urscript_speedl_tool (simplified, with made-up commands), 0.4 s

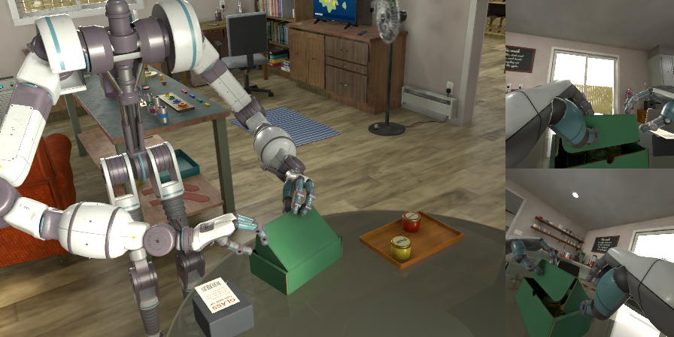R -53 738 1066, 74 65 16, 67 -72 -15, 45, tips 21 25 153, 30 92 155, 6 90 154. L 66 736 1212, -24 48 -84, -52 67 53, 35, tips 24 -32 153, 30 -82 155, 6 -92 154. Camera 881, -3 43 90, 100 8 0

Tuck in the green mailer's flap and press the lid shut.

right: speedl(in_tool([-0.024, -0.036, -0.054, -0.16, -0.45, 0.20]), a=5)
right: rq_move(157)
right: set_thumb([0.000, 0.000, 0.000])
right: set_index([0.000, 0.000, 0.000])
right: set_middle([0.000, 0.000, 0.000])
left: speedl(in_tool([-0.012, 0.032, 0.010, 0.26, 0.03, 0.29]), a=5)
left: rq_move(218)
left: set_thumb([0.000, -0.012, -0.003])
left: set_index([0.000, 0.010, -0.002])
left: set_middle([0.000, 0.006, 0.000])
